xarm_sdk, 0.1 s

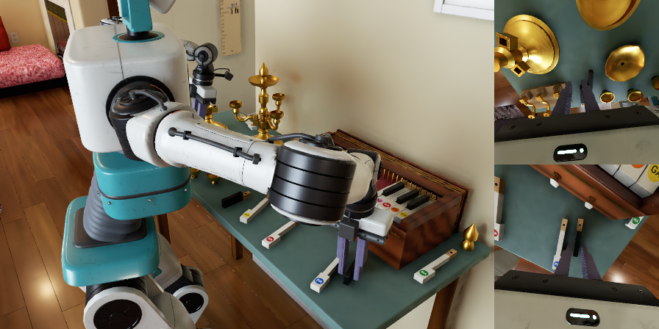R 420 -294 30, 6 6 -100, 63 -78 0, 23. L 237 425 70, -19 3 -98, 20 -98 -7, 24. Base. Camera 27 -876 658, 25 84 -48, 96 -29 -2
right.set_servo_cartesian([420.4, -294.2, 30.0, -179.8, -4.9, 39.1])
right.set_gripper_position(149)
left.set_servo_cartesian([237.4, 425.4, 70.1, -175.7, 10.1, 12.4])
left.set_gripper_position(157)
base.move(0.0, 0.0, 0.0)

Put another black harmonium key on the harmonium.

right.set_servo_cartesian([420.2, -294.3, 29.7, -179.9, -5.0, 39.2])
right.set_gripper_position(28)
left.set_servo_cartesian([237.3, 425.5, 70.1, -175.8, 10.1, 12.4])
